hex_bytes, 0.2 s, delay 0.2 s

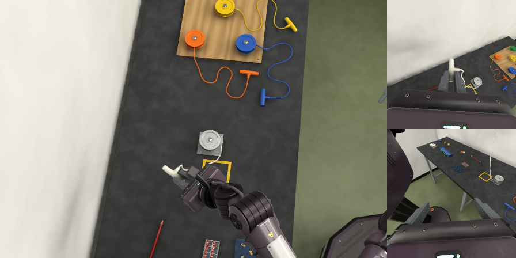R 499 1538 717, -54 63 -56, -73 -2 68, 110. L -100 1438 500, -58 65 49, 64 0 77, 12. Camera 1854, -4 91 40, 100 5 0

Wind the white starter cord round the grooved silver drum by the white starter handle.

8008008008008008000007EC72C8B38378187C3FFE
